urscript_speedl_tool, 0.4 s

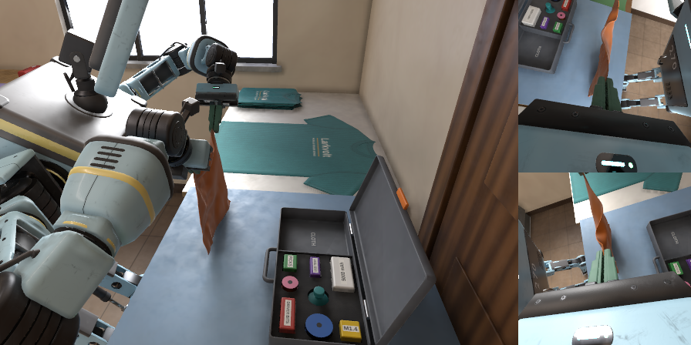R -140 360 642, 10 70 70, 99 1 -15, 2. L -122 362 864, -7 71 -70, -99 0 10, 2. Base. Camera 603, 0 50 87, 100 0 0

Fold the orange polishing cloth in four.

speedl(in_tool([-0.004, 0.000, -0.042, 0.33, 0.00, -0.32]), a=5) # right
rq_move(251) # right
speedl(in_tool([0.031, 0.062, 0.002, 0.25, 0.00, -0.25]), a=5) # left
rq_move(255) # left
set_base([0.000, 0.000, 0.000])
